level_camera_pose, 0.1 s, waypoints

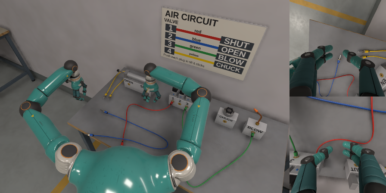R 6 876 804, 1 100 0, -95 1 30, 24, tips 0 -21 146, 12 20 147, -12 20 147. L -431 871 848, 0 100 1, 32 0 95, 25, tips 0 21 146, 12 -20 147, -12 -20 147. Base. Camera 1015, -3 72 69, 100 4 0
R502719451501600500405501530024t500500500i500500500m500500500 L392718462500600501532500595025t500500500i500500500m500500500 B500500500

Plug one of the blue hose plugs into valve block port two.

R502719451500600499405500530025t500499500 L393718462500600501532499595024 B517487586
